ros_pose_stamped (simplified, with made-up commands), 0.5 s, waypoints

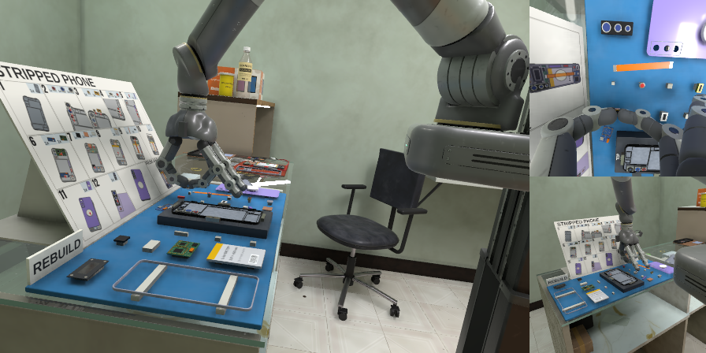R 614 110 40, 0 0 -100, -97 -26 0, 0, tips 0 -13 158, 30 121 160, 0 10 160, -30 121 161. Base. Camera 192 749 240, 34 -92 -21, -93 -37 10
pose: {position: {x: 0.6142, y: 0.1104, z: 0.0400}, orientation: {x: -0.793, y: 0.609, z: 0.001, w: 0.001}}
gripper: {position: 0.0003}
thumb: {thumb_x: 0.0000, thumb_y: -0.0134, thumb_z: 0.1580}
index: {index_x: 0.0303, index_y: 0.1210, index_z: 0.1604}
middle: {middle_x: 0.0000, middle_y: 0.0102, middle_z: 0.1599}
ring: {ring_x: -0.0303, ring_y: 0.1206, ring_z: 0.1607}
base: {forward: 0.0000, left: 0.0000, turn_left: 0.000}

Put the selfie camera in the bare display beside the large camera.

pose: {position: {x: 0.5653, y: 0.2058, z: 0.0480}, orientation: {x: -0.795, y: 0.607, z: 0.008, w: -0.007}}
gripper: {position: 0.0000}
thumb: {thumb_x: 0.0000, thumb_y: -0.0129, thumb_z: 0.1575}
index: {index_x: 0.0303, index_y: 0.1227, index_z: 0.1587}
middle: {middle_x: 0.0000, middle_y: 0.0095, middle_z: 0.1594}
ring: {ring_x: -0.0303, ring_y: 0.1218, ring_z: 0.1587}
base: {forward: 0.0001, left: 0.0000, turn_left: 0.000}
